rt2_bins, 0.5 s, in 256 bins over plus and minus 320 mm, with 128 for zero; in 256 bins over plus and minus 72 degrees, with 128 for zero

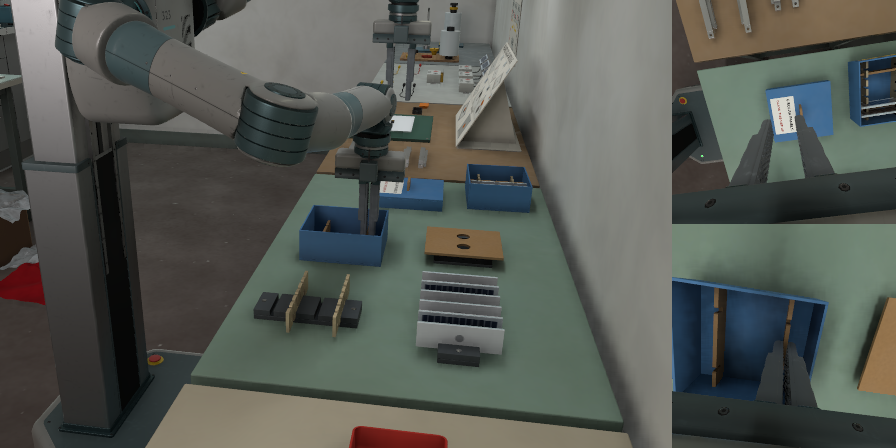R 542 -123 35, -1 0 -100, 100 0 -1, 4. L 566 248 238, 0 -1 -100, 100 0 0, 30. Base. Camera 665 -1353 557, -14 92 -38, 99 16 2

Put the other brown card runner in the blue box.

0 128 128 127 128 128 128 227 128 128 128 128 128 128 195 128 128 128
